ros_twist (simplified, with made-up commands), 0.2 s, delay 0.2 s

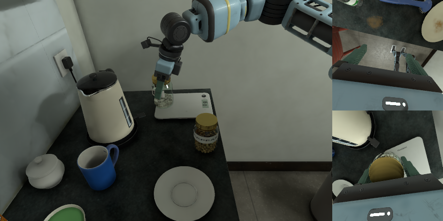R 613 -434 130, 28 -5 -96, -19 -98 -1, 72. L 439 346 240, 0 0 -100, 0 -100 0, 110. Camera 530 163 480, 10 -80 -59, -99 -6 -8

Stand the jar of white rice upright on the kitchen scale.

right_twist: {linear: {x: -0.031, y: -0.149, z: -0.063}, angular: {x: -0.02, y: -0.03, z: -0.07}}
right_gripper: {position: 0.062}
left_twist: {linear: {x: 0.000, y: 0.000, z: 0.000}, angular: {x: 0.00, y: 0.00, z: 0.00}}
left_gripper: {position: 0.110}
